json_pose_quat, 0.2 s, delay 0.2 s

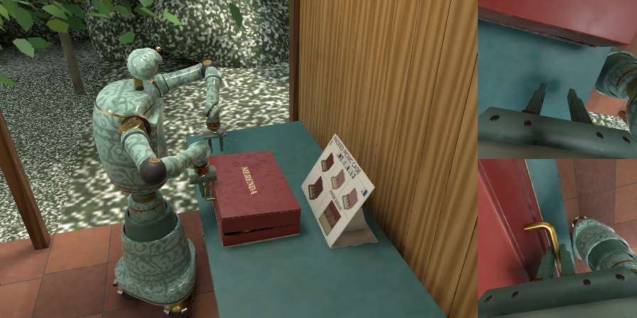R 332 -294 107, 2 0 -100, -99 -15 -2, 12. L 383 45 127, 1 1 -100, -99 -14 -1, 41. Base. Camera 464 -1765 1155, 1 86 -52, 100 -5 -6
{"right": {"position": [0.332, -0.294, 0.107], "rotation": [0.006, -0.757, 0.654, -0.006], "gripper": 0.012}, "left": {"position": [0.383, 0.045, 0.127], "rotation": [0.007, -0.755, 0.655, -0.003], "gripper": 0.041}, "base": [0.000, 0.000, 0.000]}

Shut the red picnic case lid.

{"right": {"position": [0.328, -0.293, 0.085], "rotation": [0.004, -0.754, 0.657, -0.001], "gripper": 0.000}, "left": {"position": [0.383, 0.046, 0.127], "rotation": [0.006, -0.755, 0.656, -0.002]}}
